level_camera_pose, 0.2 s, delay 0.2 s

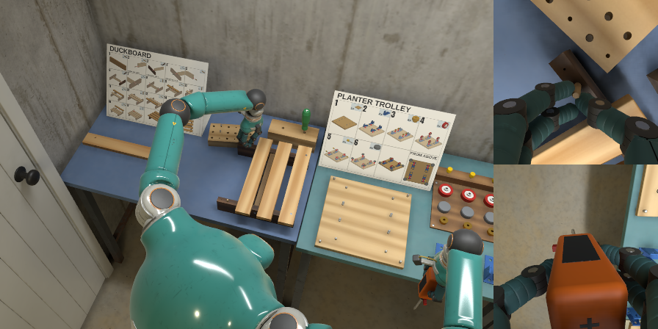R 479 1201 474, -2 100 -1, 20 1 98, 35, tips 0 -23 143, 12 29 147, -12 29 147. L -2 1395 1116, -10 99 2, 82 8 56, 0, tips 0 8 146, 12 -9 147, -12 -4 145. Base. Camera 1483, -1 81 59, 100 1 0
R620800369498600499520501598035t500500500i500500500m500500500 L500849529490599502582508556000t500500500i500500500m500500500 B500500500

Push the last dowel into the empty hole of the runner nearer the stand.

R620800369498600499520501598020t500536480i500469489m500468488 L500849529490599501582508556009t500506500i500495500m500494500
